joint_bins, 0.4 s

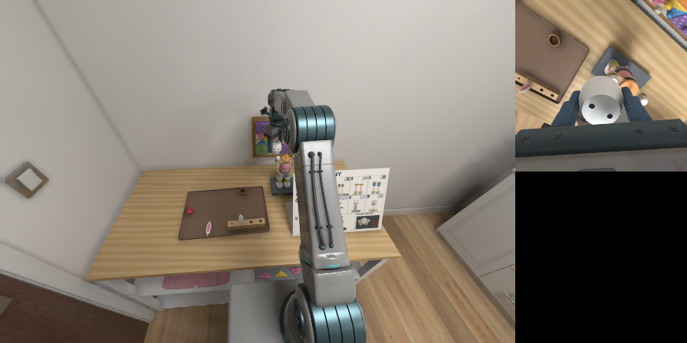R joints -2 43 -2 66 1 72 -39, 687 18 1050, -1 0 -100, 64 -77 -1, 59. Torso joints 547. Base. Camera 5 145 1562, 71 -5 -70, -7 -100 0

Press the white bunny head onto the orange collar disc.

139 141 128 102 129 141 118 113 128 128 128 128
